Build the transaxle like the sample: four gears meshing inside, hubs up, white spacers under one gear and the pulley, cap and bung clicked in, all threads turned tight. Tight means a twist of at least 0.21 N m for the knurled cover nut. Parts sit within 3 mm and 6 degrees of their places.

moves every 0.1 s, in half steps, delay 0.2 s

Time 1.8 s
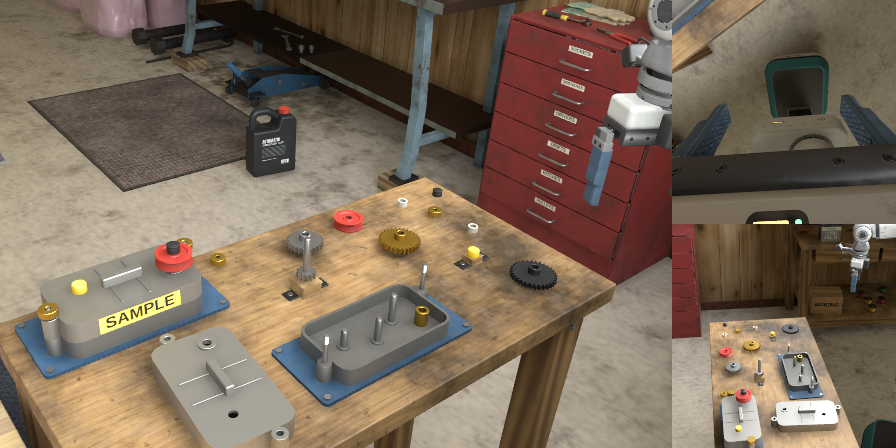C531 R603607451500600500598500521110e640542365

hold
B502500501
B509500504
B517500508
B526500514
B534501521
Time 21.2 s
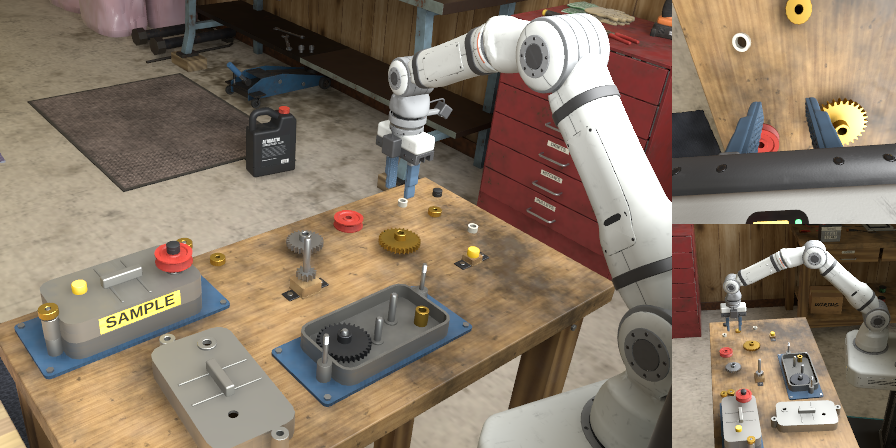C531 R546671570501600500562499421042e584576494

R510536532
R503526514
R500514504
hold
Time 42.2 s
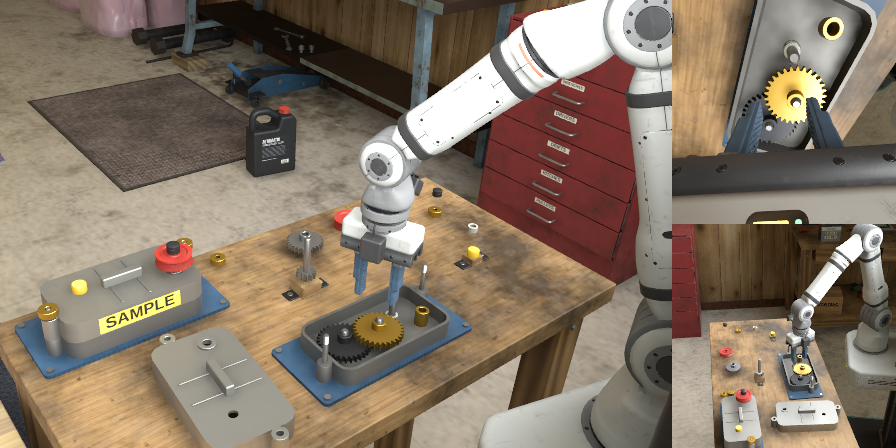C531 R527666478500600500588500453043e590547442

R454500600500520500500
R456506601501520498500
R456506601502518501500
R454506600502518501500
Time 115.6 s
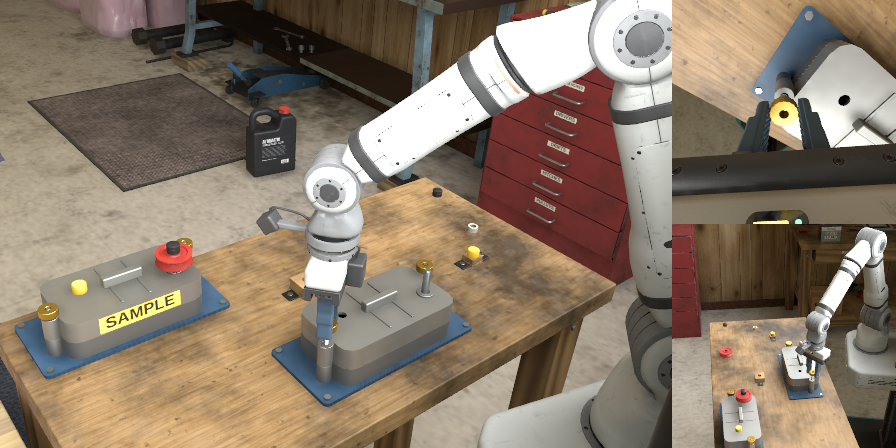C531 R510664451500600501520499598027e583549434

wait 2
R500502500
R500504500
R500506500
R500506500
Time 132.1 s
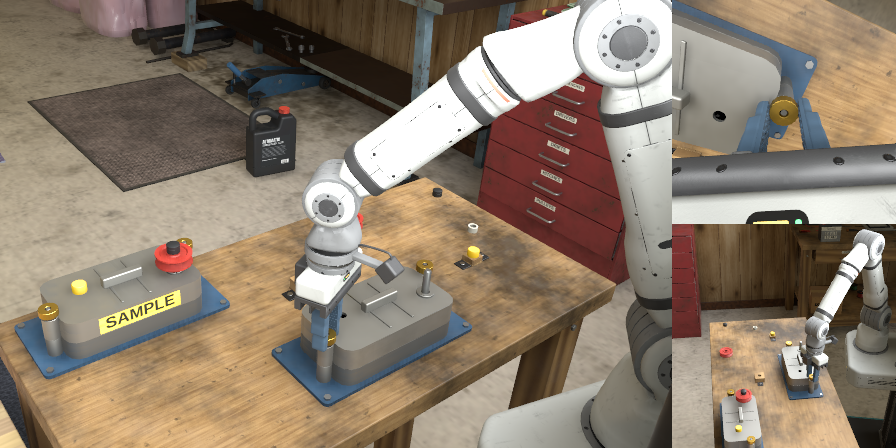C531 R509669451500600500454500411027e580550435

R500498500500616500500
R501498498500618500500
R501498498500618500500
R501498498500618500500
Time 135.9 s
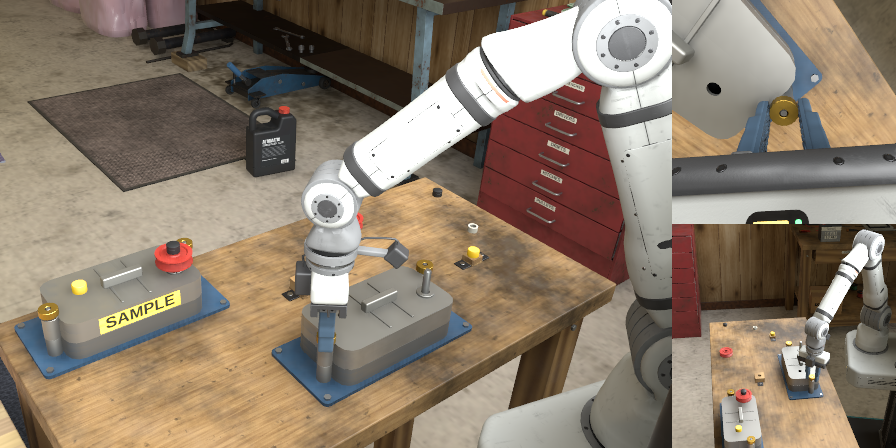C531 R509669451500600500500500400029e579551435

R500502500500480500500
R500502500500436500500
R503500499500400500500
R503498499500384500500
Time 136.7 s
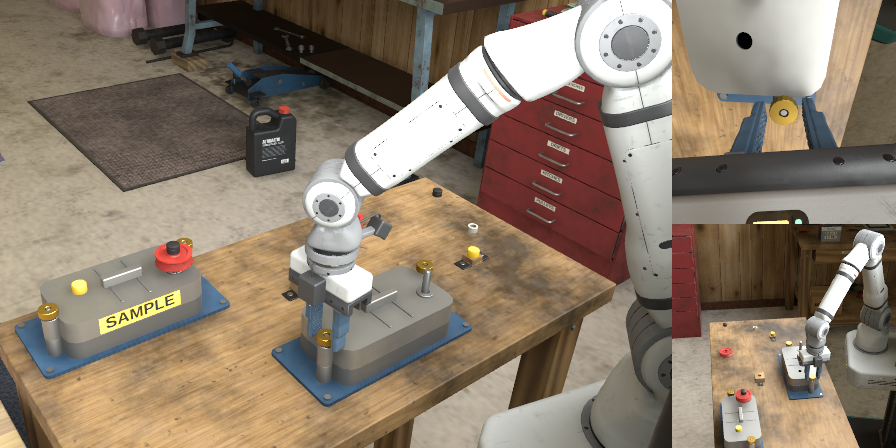C531 R509669451500600500579500439035e580550435

R500500500500382500500
R500500500500382500500
R500500500500382500500
R500500500500382500500
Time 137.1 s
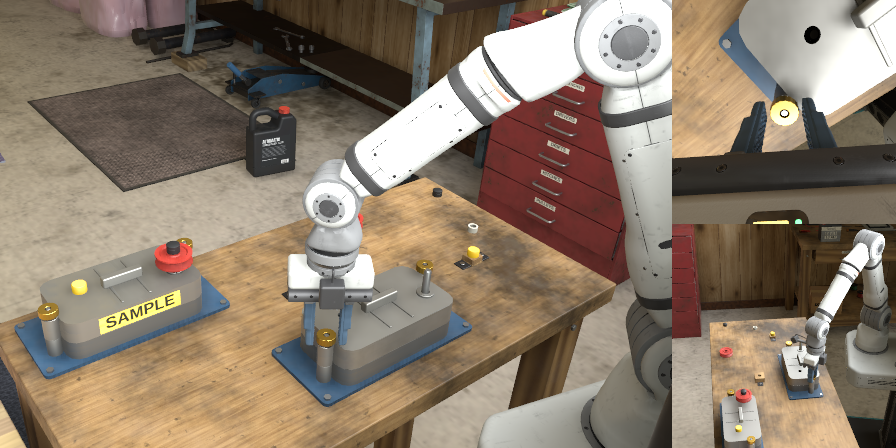C531 R509669451500600500598500518035e580550435

R500500500501384498500
R500500500501384498500
R500498500500382500500
R500498500500382500500
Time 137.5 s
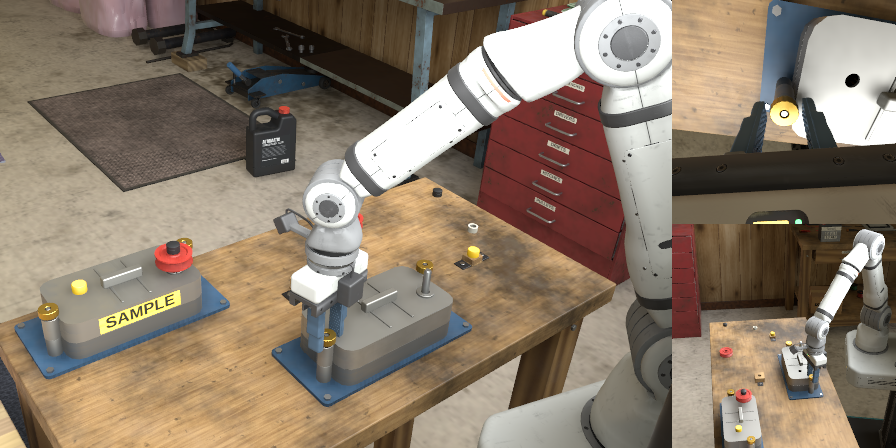C531 R509669451500600501554499584035e580550435

R502500501500382500500
R500500500500382500500
R500500500500382500500
R500500500500382500500
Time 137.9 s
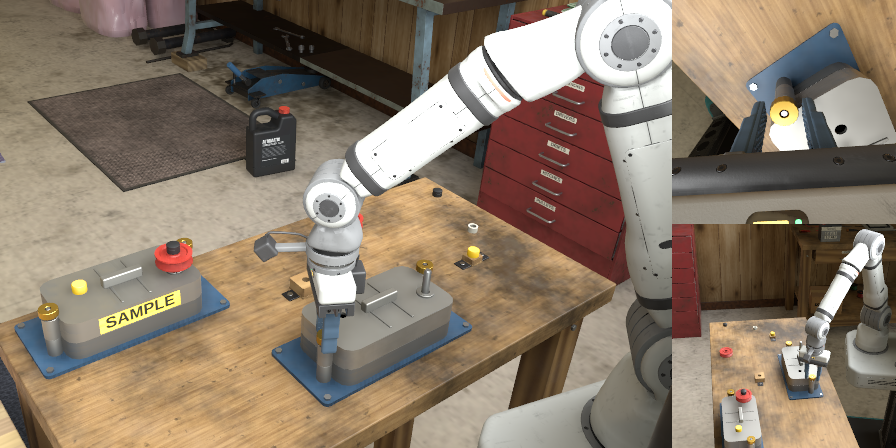C531 R509669451500600500473500596035e580550435

R500500500501382498500
R500500500501382498500
R500498500500382500500
R500500500500382500500
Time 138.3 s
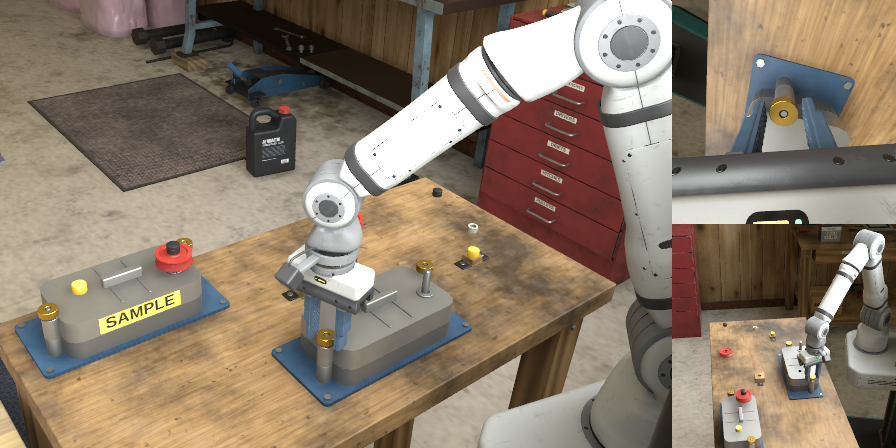C531 R509669451500600501410500544035e580550435

R500500500500384500500
R500500500500384500500
R500498500500382500500
R500498500500382500500
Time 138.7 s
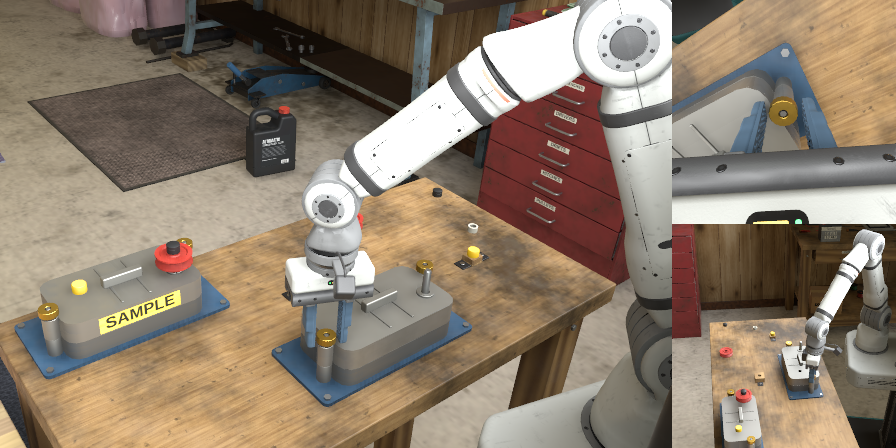C531 R509669451500600501407500464035e579550435

R500500500500404500500
R500500500500446500500
hold
hold
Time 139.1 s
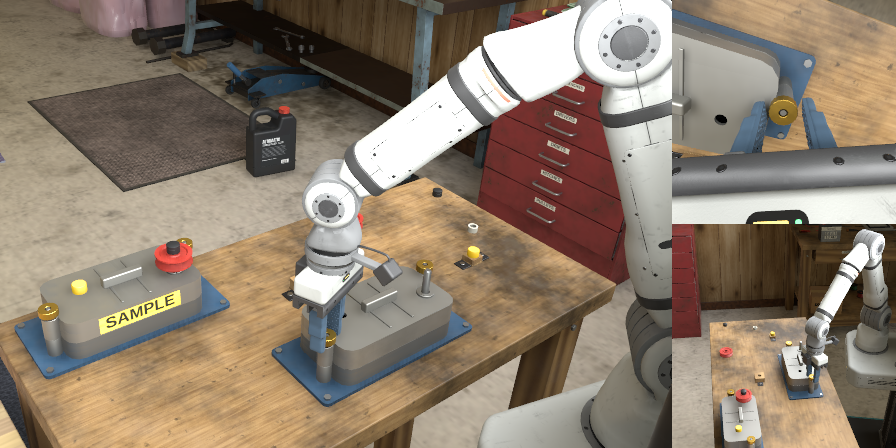C531 R509669451500600501455501411035e580550435

hold
hold
hold
R500502500
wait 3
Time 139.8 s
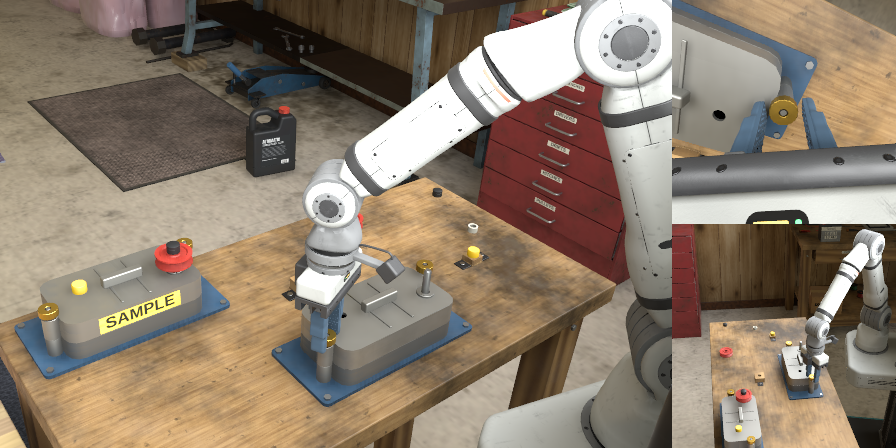C531 R509669451500600501457501410035e580550435

R500500500500500500465
hold
hold
hold
hold
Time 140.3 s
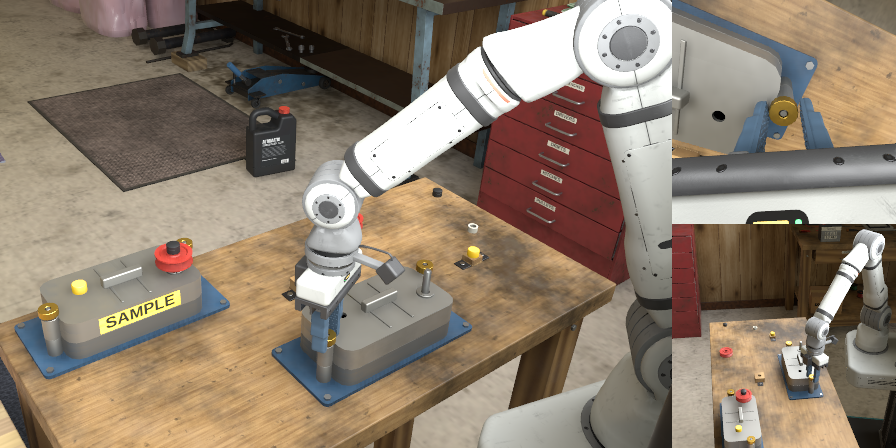C531 R509670451500600501457501410027e579550435

hold
R500498500500520500500
R500498500500562500500
R500498500500598500500
R500498500500612500500
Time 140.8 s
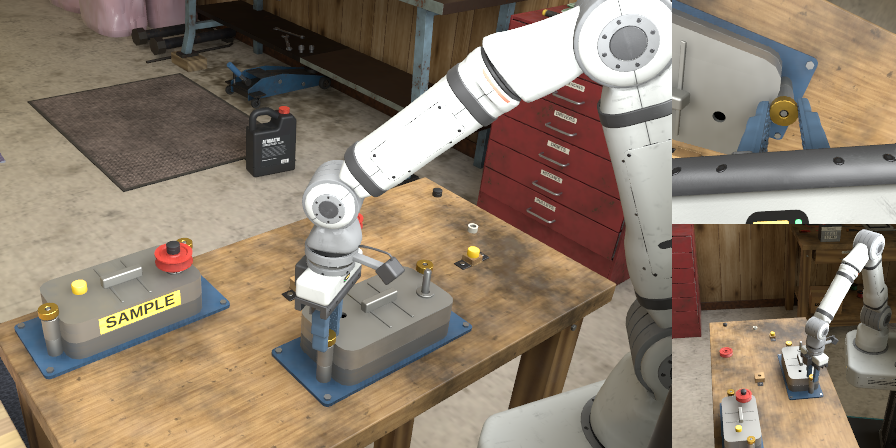C531 R509670451500600501453501412026e579550435

R500498500499612502500
R500498500499612502500
R500498500500612500500
R500498500500614500500
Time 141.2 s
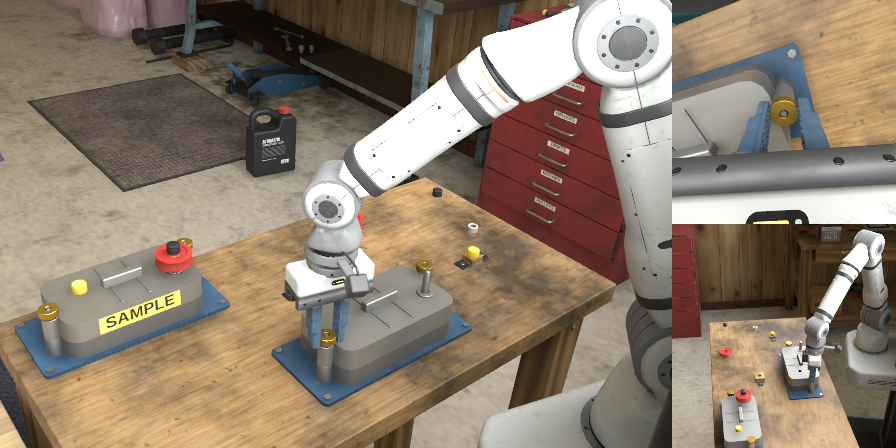C531 R509670451500600501406500466026e579550435

R500498500500614500500
R500498500502614501500
R500498500502614501500
R498498499502612501500
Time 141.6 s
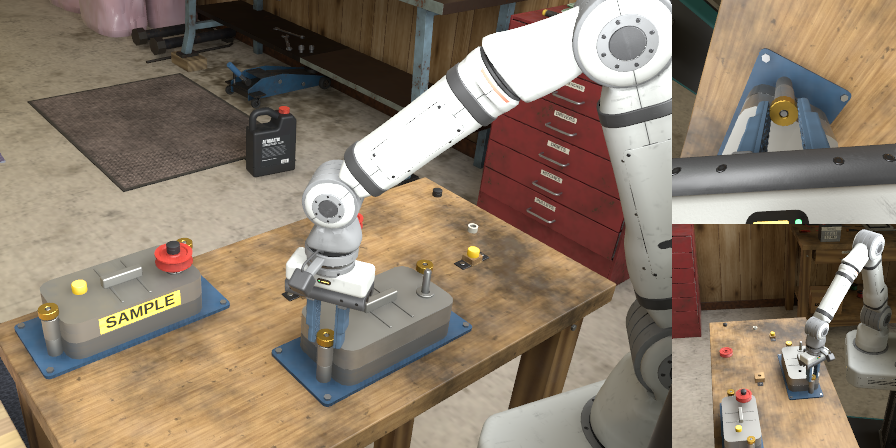C531 R510670451500600500410500543026e579550435

R498500499502612501500
R498500499502612501500
R498500499502614501500
R498498499502614501500
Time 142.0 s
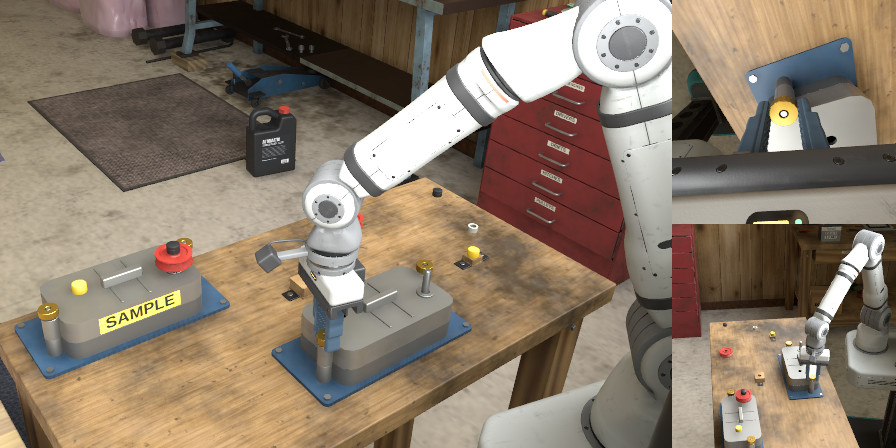C531 R510670451501600500468500595026e579551435

R497498501502614501500
R497498501502612501500
R497498501502612501500
R499500502502614501500
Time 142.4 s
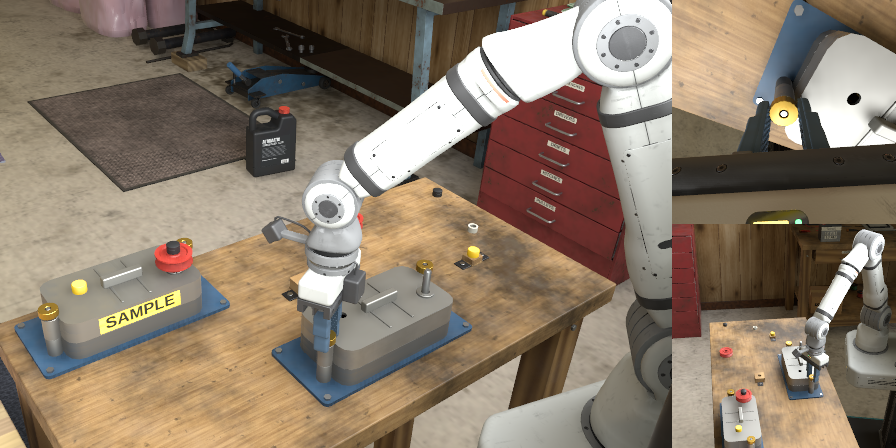C531 R510670451500600500547500588026e579551435

R499498502502598501500
R499498502502568501500
R499498502500542500500
R499498502500530500500
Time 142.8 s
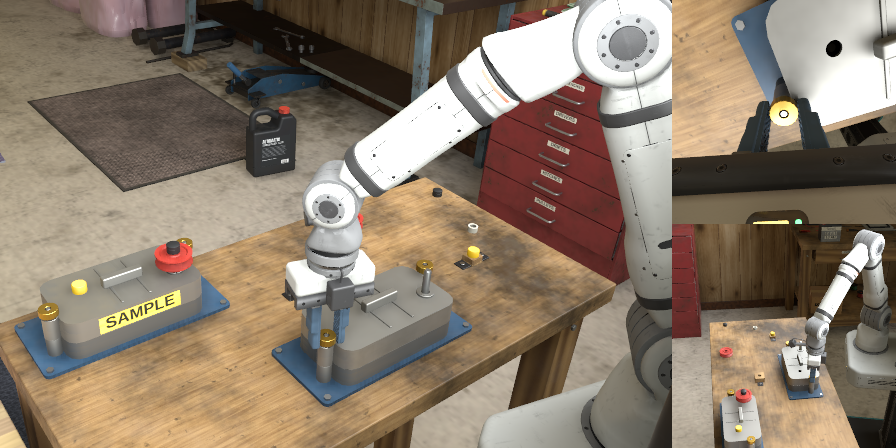C531 R510670451500600500595500531026e579550435

R499498502500528500500
R499498502500530500500
R499498502502530501500
R499498502502530501500
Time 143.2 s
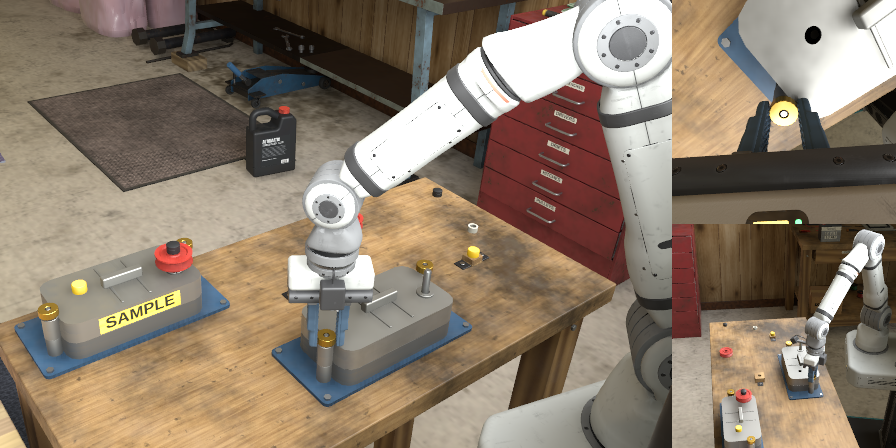C531 R509670451500600500600500506026e579550435

R499498502500526500500
R500500500500500500500
hold
hold
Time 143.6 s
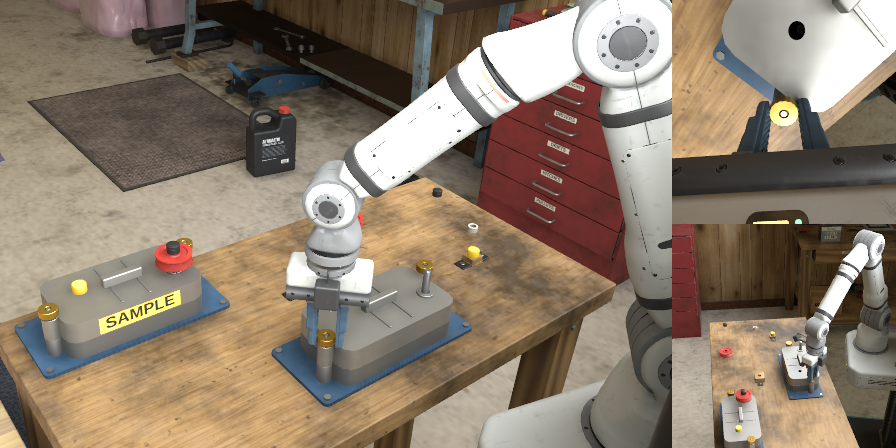C531 R509670451500600500599500487026e579550435

hold
hold
R500500500500498500515
hold
hold
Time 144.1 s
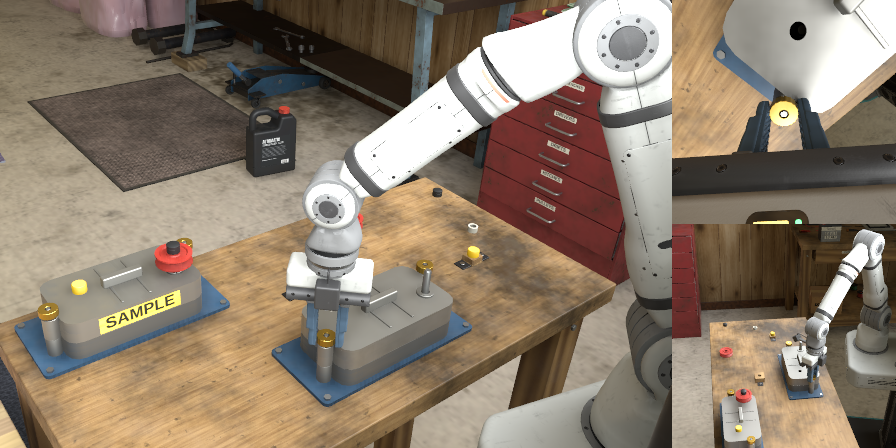C531 R509670451500600500600500490026e579550435

hold
hold
R502488501
R505470504
R516456524500496500500
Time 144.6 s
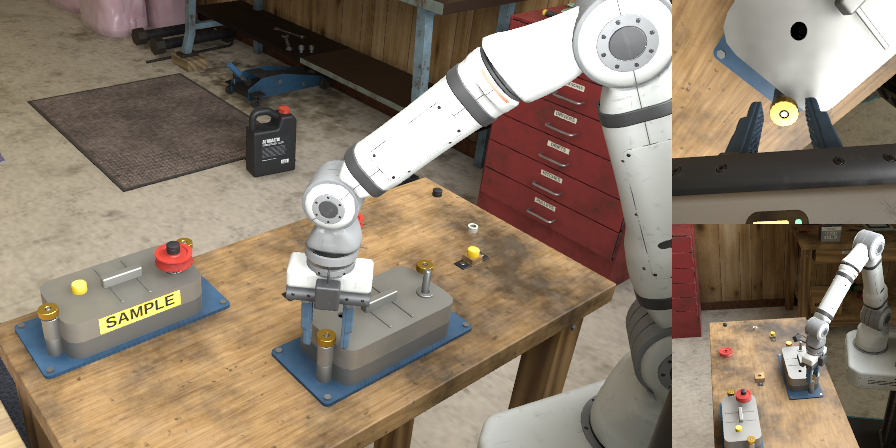C531 R509670451500600500600500491041e579550435

R533456551500488500500
R551466575500484500500
R560480590500482500500
R564492596500482500500
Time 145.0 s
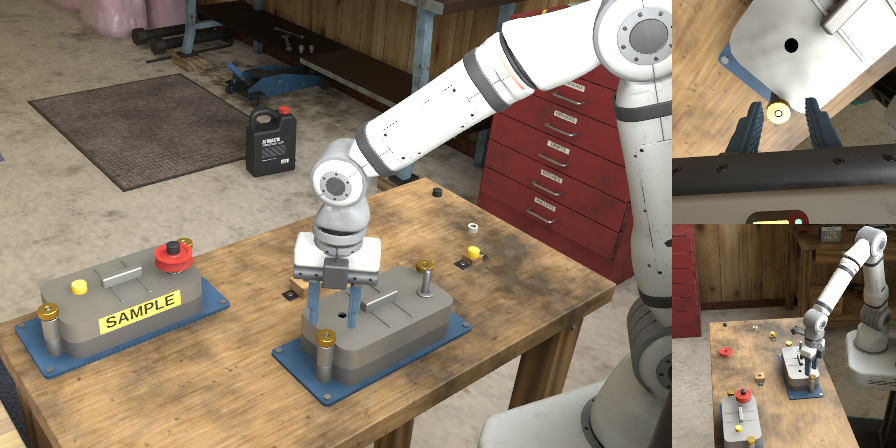C531 R513662456500600500600500494041e586548436

R565502599501482498500
R567506599501482498500
R567508599501480498500
R568508597501480498500
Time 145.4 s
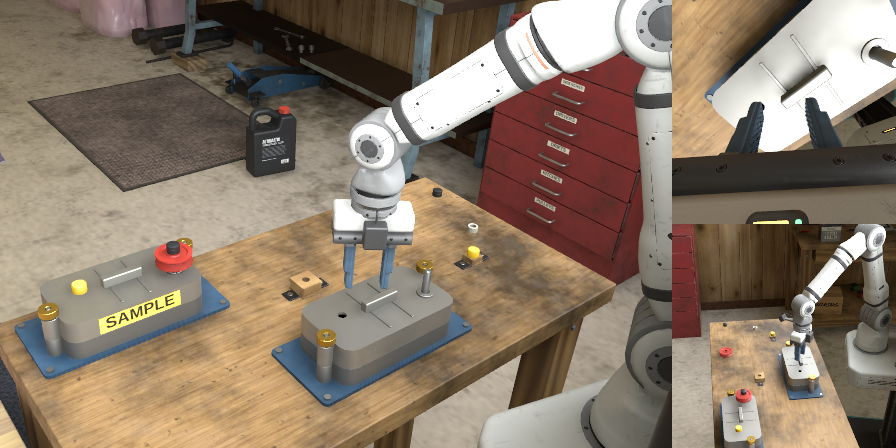C531 R525660476500600500600501507041e593546440

R565510599503482499500
R565510599502482501500
R565510599500480500500
R564508600501480498500
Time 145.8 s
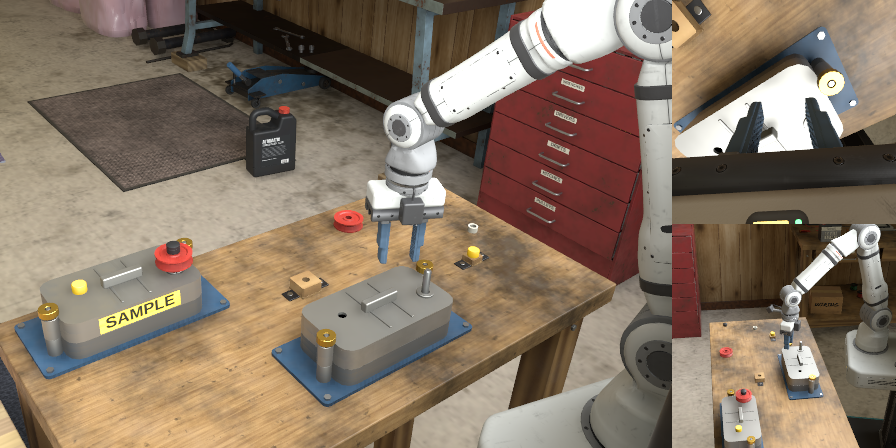C531 R539661496500600500598500520041e596547446

R564510600503482499500
R564508600503482499500
R567510599501482498500
R564510600501480498500
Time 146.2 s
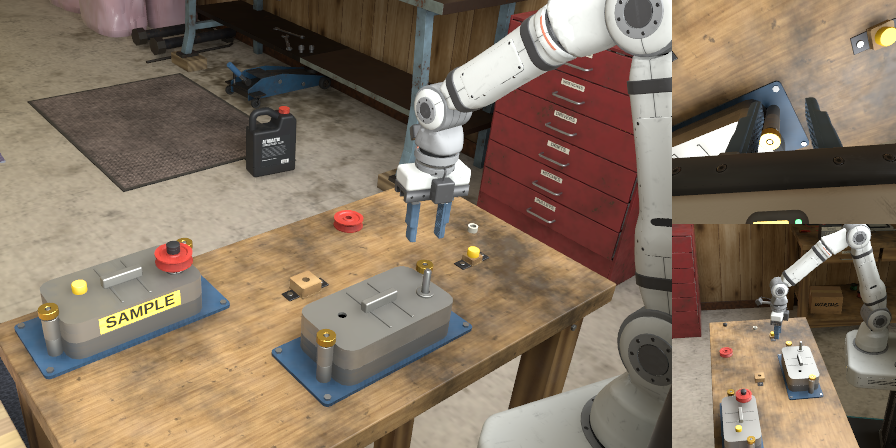C531 R552663516500600500594500533041e597549456

R564512600500480500500
R565514599502482501500
R566520597503482499500
R561530593501482498500
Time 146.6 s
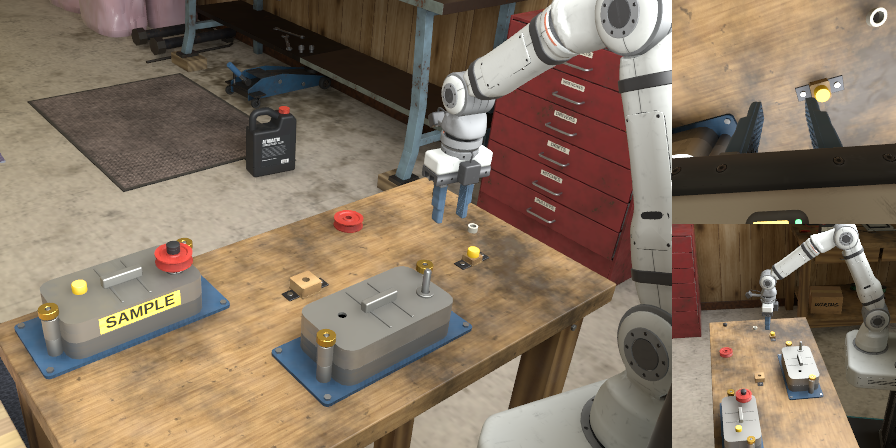C531 R565665537500600499589500546041e599553468

R556542588501482498500
R544550570500484500500
R529552545502488501500
R513542521503492499500
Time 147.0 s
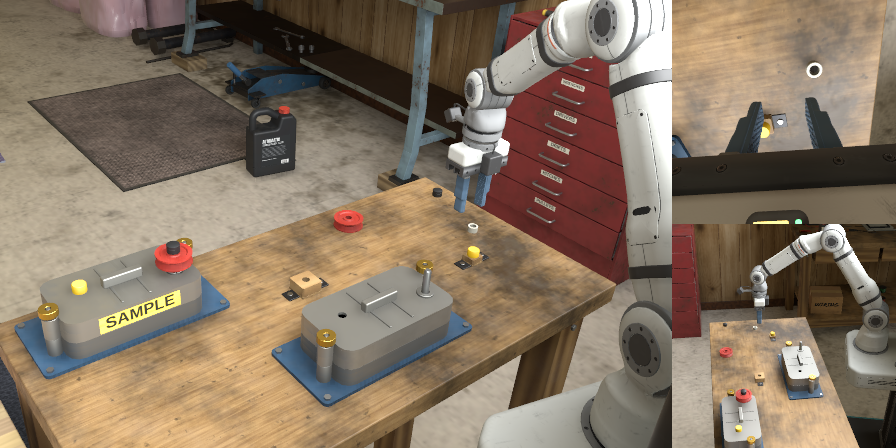C531 R578671556500600499582500557041e601561482

R504528506
R499512502
R500504500500500500500
hold
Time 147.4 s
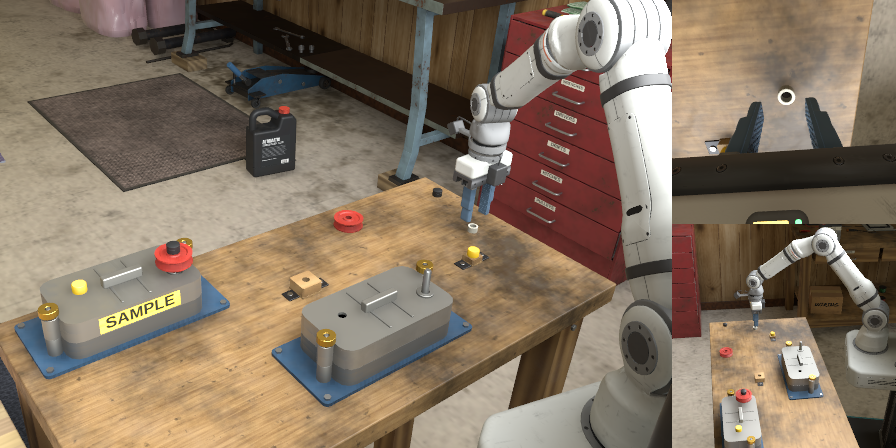C531 R582680562501600500578500562041e602566489

hold
R500502500
R502512501
R503526503
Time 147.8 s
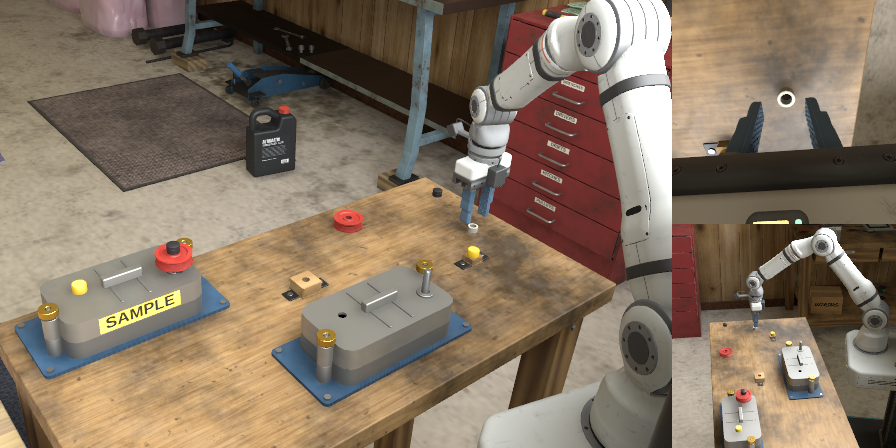C531 R582681563501600500578500562041e601566489

R503532503
R501528503
R500520500
R500512500
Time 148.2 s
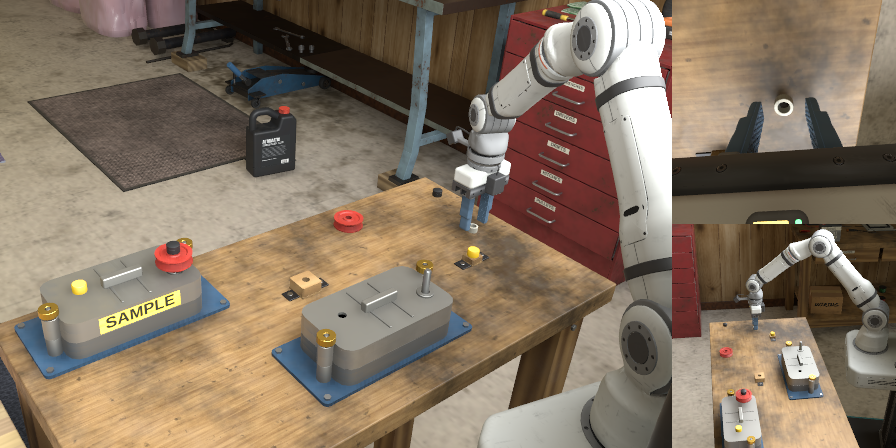C531 R583686563501600500578500562041e601568492

hold
hold
hold
R500498500500500500471
hold
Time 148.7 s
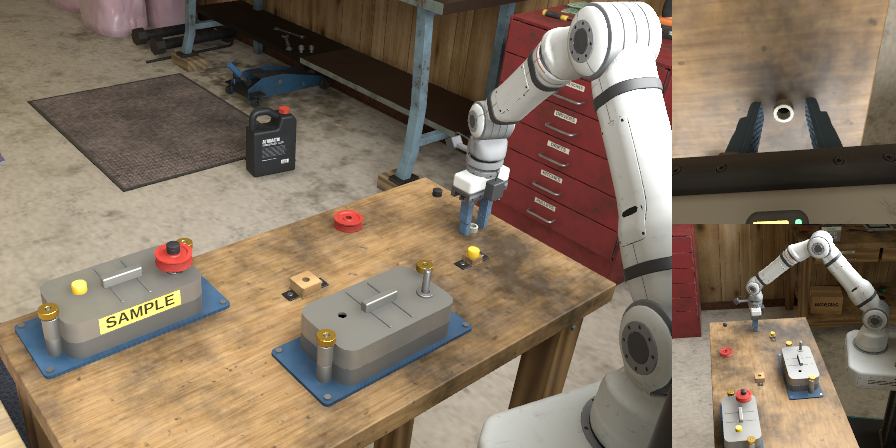C531 R583688563501600500578500562041e601570493

hold
hold
hold
hold
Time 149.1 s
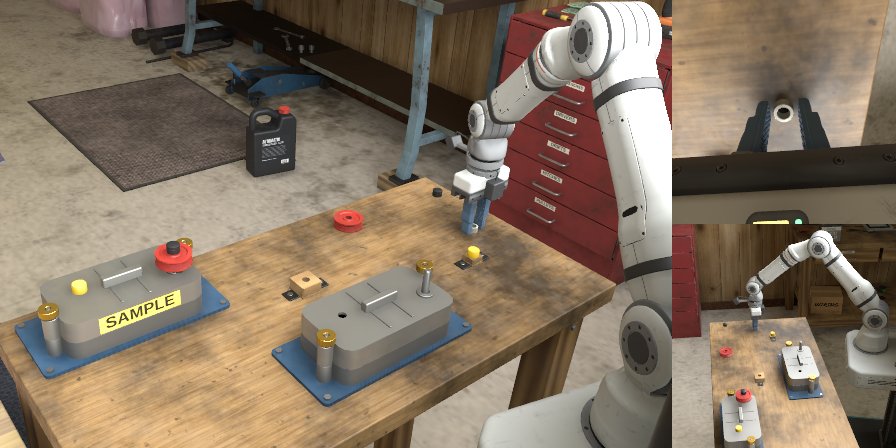C531 R583688563501600500578500562023e601570493

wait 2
R499490497
R498472495
R491452479
R482438456
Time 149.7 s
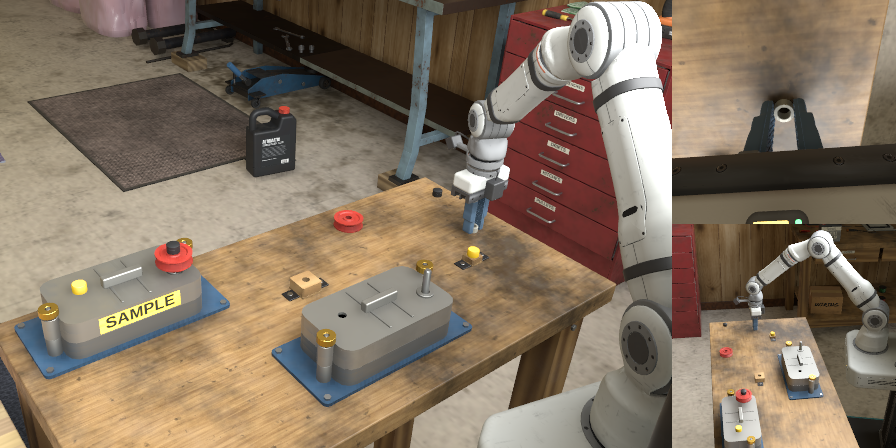C531 R583687563501600500578500562019e601569493

R472434432500498500500
R464436416
R459444407
R456450404
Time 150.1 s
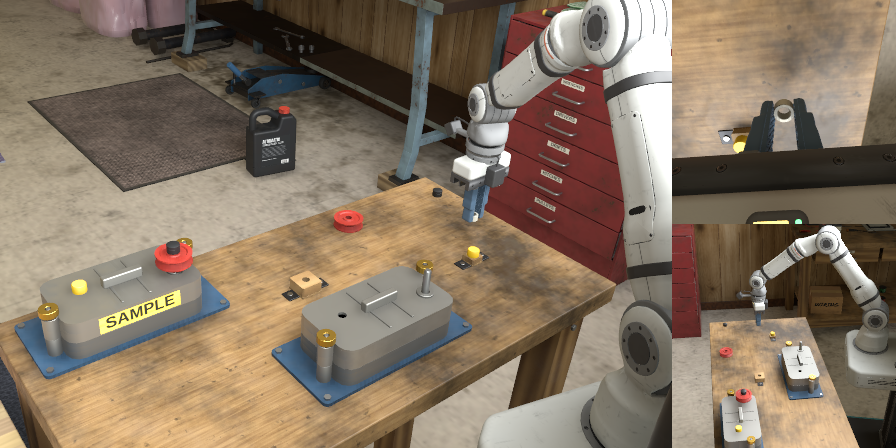C531 R579676555501600500578499563019e601561483

R456454402497498501500
R455456399
R455458399
R455458399500498500500
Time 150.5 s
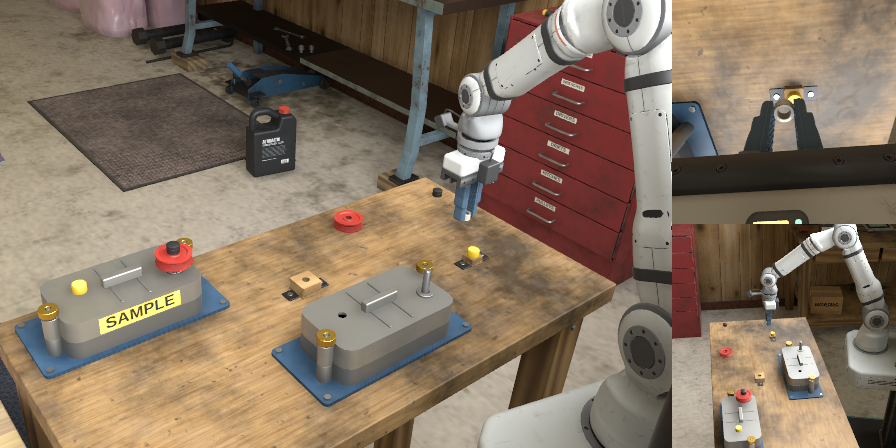C531 R570665536500600501577499563019e601552465

R455458399
R455460399
R454464397
R454468397497498501500
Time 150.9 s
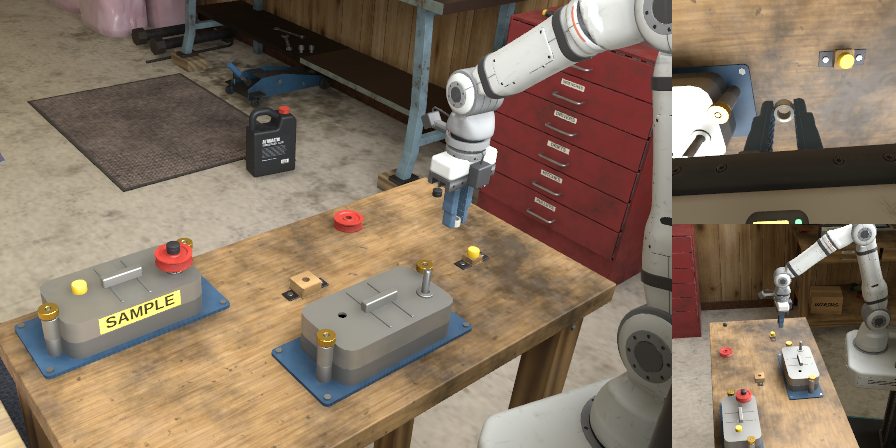C531 R561656515500600501577499564019e604546449

R456480402
R459496411
R467516432
R481536462
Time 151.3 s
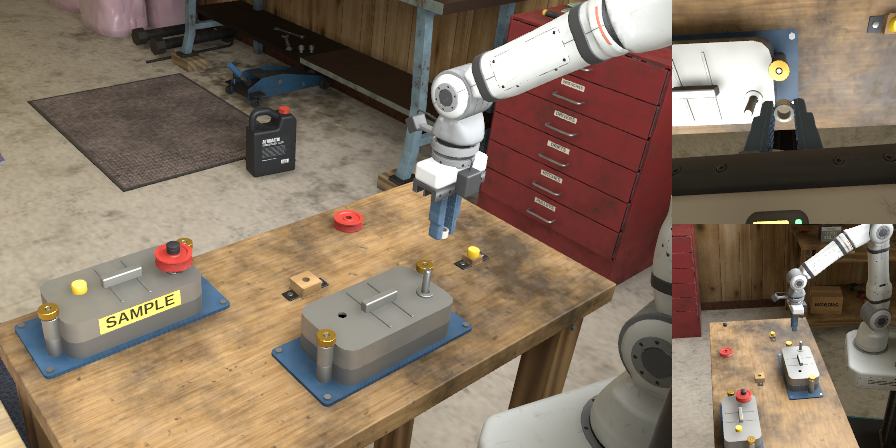C531 R552650494500600501576499565019e609543436

R493540486500498500500
R496528498
R498514499500500500500
hold
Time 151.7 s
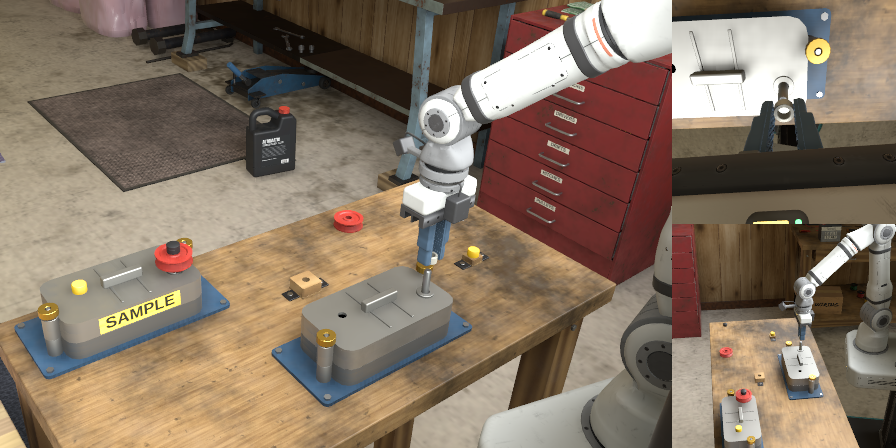C531 R548655484500600500576500565019e608543435

hold
hold
hold
R500500500
